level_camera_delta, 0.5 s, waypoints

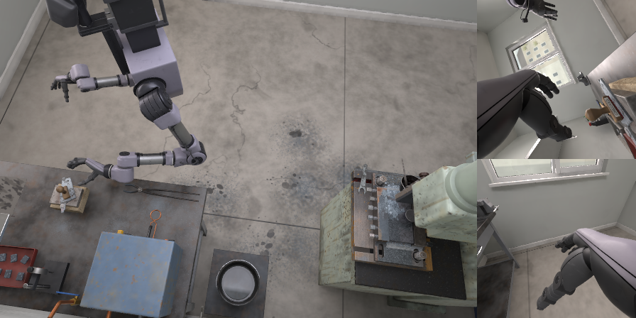R -915 1481 992, -40 79 -47, -74 2 67, 96, tips 15 -12 123, 26 105 124, 5 106 125, -16 106 122, -40 102 103. L -692 1382 498, -87 12 -48, 50 17 -85, 72, tips 15 -3 124, 24 -90 125, 5 -91 126, -15 -91 122, -37 -90 109. Base. Camera 2459, 2 92 39, 100 -2 0

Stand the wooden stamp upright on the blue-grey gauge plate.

done
